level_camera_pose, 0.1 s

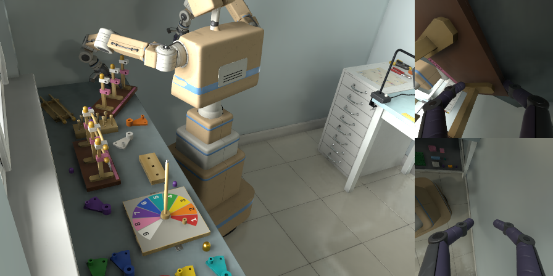R -105 869 2065, -25 93 27, -30 -34 89, 35, tips 0 -27 146, 0 25 146. L -409 1015 1837, 53 82 21, -73 32 61, 70, tips 0 44 146, 0 -43 146. Base. Camera 1051, 5 58 81, 100 -9 0
R474717766475593527470466589035t500500500i500500500 L398754709553582521427532561070t500500500i500500500 B500500500

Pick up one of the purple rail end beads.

L399754709554582518430533563068t500497500
